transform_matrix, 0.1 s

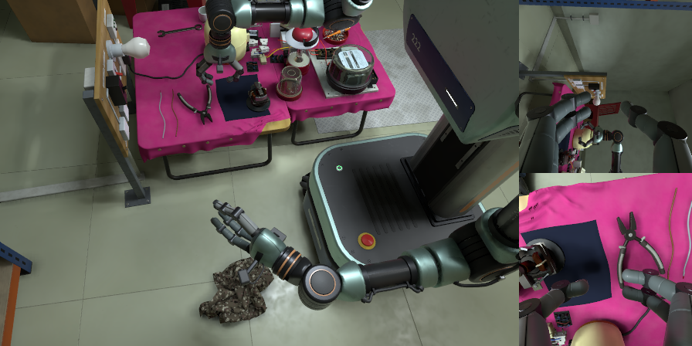R 457 -427 360, 7 -1 -100, 99 -10 7, 40, tips 0 -29 129, 12 28 131, -12 28 131. L 522 85 509, 65 -76 1, -3 -1 100, 39, tips 0 29 145, 12 -28 146, -12 -28 146. Camera 528 398 1173, -13 -50 -85, -98 20 3
right matrix: 0.103 0.993 0.065 0.457 0.995 -0.103 -0.008 -0.427 -0.001 0.066 -0.998 0.360; gripper: 0.040; thumb: 0.000 -0.029 0.129; index: 0.012 0.028 0.131; middle: -0.012 0.028 0.131
left matrix: 0.760 -0.028 0.649 0.522 0.649 -0.011 -0.760 0.085 0.028 1.000 0.009 0.509; gripper: 0.039; thumb: 0.000 0.029 0.145; index: 0.012 -0.028 0.146; middle: -0.012 -0.028 0.146

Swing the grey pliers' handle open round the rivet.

done
